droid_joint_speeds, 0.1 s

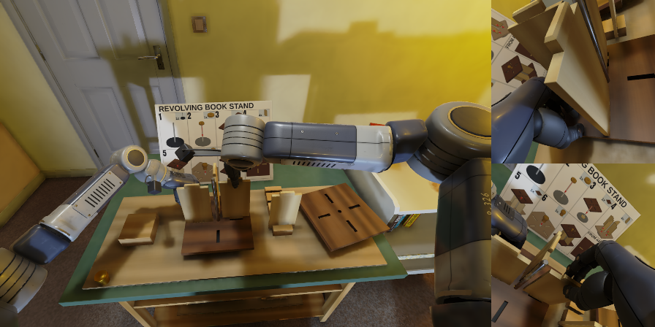R joints 18 104 -91 95 66 -80 80, 524 -6 207, 3 -1 -100, 100 2 3, 2, tips 15 38 124, 24 55 125, 6 55 125, -10 43 56, -22 42 51. L joints 36 66 -71 65 90 -72 -38, 569 130 61, -15 -8 -99, -48 87 0, 2, tips 15 -34 124, 16 -59 125, 6 -44 74, -10 -40 66, -21 -39 60. Torso joints 534. Base. Camera 119 -5 605, 76 -5 -64, -7 -100 0

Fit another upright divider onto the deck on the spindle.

[0.00, -0.05, -0.04, 0.01, -0.06, 0.03, 0.02, 1.00, 0.000, 0.000, 0.000, 0.000, 0.000, 0.000, 0.000, 0.000, 0.000, 0.000, 0.000, 0.000, 0.000, 0.000, 0.000, 0.00, 0.00, 0.00, 0.00, 0.00, 0.00, 0.00, 0.97, 0.000, 0.000, 0.000, 0.000, 0.000, 0.000, 0.000, 0.000, 0.000, 0.000, 0.000, 0.000, 0.000, 0.000, 0.000, 0.000, 0.000, 0.000, 0.00]
